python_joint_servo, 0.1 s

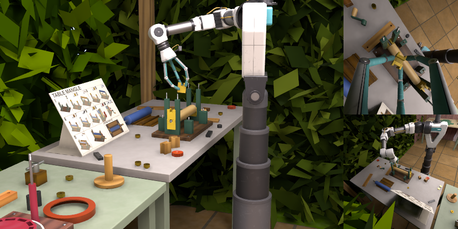R joints 82 72 -93 95 -87 103 102, 363 -401 214, -40 -4 -91, -20 98 4, 33, tips 0 -26 199, 19 10 199, -19 10 199. Torso joints 474. Base. Camera 6 1903 634, 17 -96 -24, -98 -17 -1
arm.servo_j([1.429, 1.249, -1.617, 1.665, -1.510, 1.791, 1.787])
arm.gripper.move(0.033)
arm.move_thumb(0.000, -0.026, 0.199)
arm.move_index(0.019, 0.010, 0.199)
arm.move_middle(-0.019, 0.010, 0.199)
torso.move(0.474)
base.move(0.000, 0.000, 0.000)

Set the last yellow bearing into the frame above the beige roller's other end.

arm.servo_j([1.444, 1.338, -1.599, 1.616, -1.444, 1.868, 1.857])
arm.gripper.move(0.018)
arm.move_thumb(0.000, -0.015, 0.197)
arm.move_index(0.014, 0.001, 0.197)
arm.move_middle(-0.014, 0.002, 0.196)
